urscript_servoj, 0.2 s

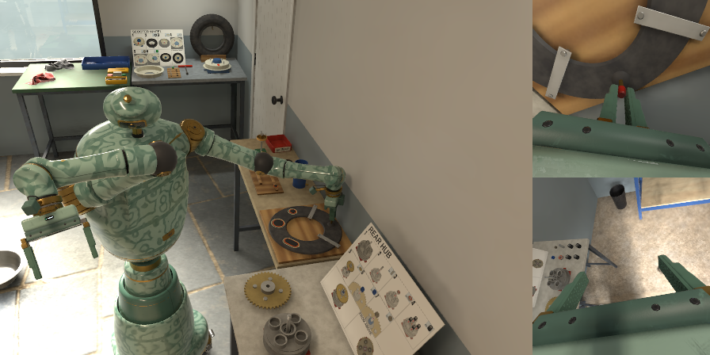R joints 127 -23 66 136 47 118 -125, 308 -458 444, 63 -26 -73, -48 -87 -11, 110. L joints 61 35 -19 40 66 -107 28, 577 529 68, 9 9 -99, -19 98 7, 13. Torso joints 371. Base. Camera 1014 -801 1131, -42 72 -54, 85 53 5
servoj([2.2218, -0.3997, 1.1554, 2.3675, 0.8209, 2.0657, -2.1879]) # right
rq_move(0) # right
servoj([1.0636, 0.6176, -0.3295, 0.6958, 1.1504, -1.8593, 0.4940]) # left
rq_move(226) # left
set_torso([0.371])
set_base([0.000, 0.000, 0.0000])

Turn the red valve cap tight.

servoj([2.2231, -0.3994, 1.1551, 2.3679, 0.8200, 2.0655, -2.1887]) # right
servoj([1.0726, 0.6280, -0.3700, 0.6867, 1.1805, -1.8527, 0.0008]) # left
rq_move(235) # left
set_base([0.000, 0.000, 0.0002])
